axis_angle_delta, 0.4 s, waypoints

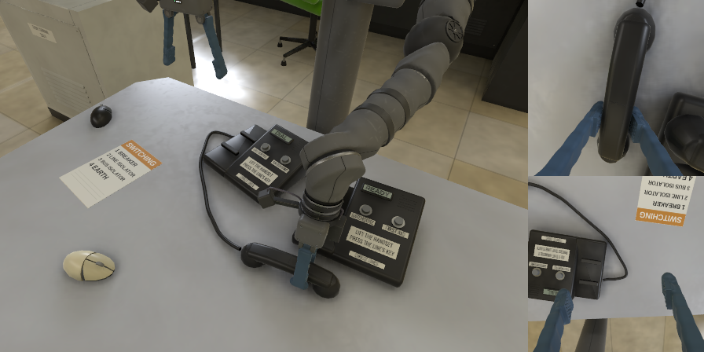R 491 -217 251, 0 0 -100, 0 -100 0, 124. L 738 158 24, 20 -1 -98, -98 -2 -20, 30. Camera 1063 217 604, -64 -29 -71, -42 91 1

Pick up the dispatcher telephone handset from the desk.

right position: 2.3 1.9 0.4; rotation: 0.28 -0.27 0.92 13.6
left position: -1.2 -1.0 6.3; rotation: 0.64 -0.76 -0.14 0.2; gripper: 0.0
